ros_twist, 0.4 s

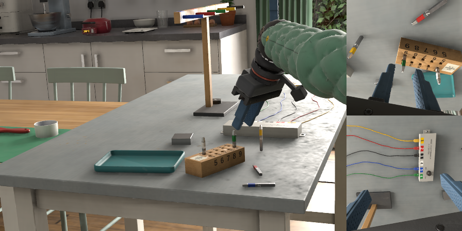R 740 -431 306, 0 0 -100, 0 100 0, 110. L 804 -83 100, 40 -30 -87, 60 80 0, 30. Camera 701 1138 407, 20 -95 -23, -98 -19 -6

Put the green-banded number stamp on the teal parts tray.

right_twist: {linear: {x: 0.000, y: 0.000, z: 0.000}, angular: {x: 0.00, y: 0.00, z: 0.00}}
right_gripper: {position: 0.110}
left_twist: {linear: {x: 0.009, y: -0.008, z: -0.016}, angular: {x: 0.00, y: 0.00, z: 0.00}}
left_gripper: {position: 0.027}
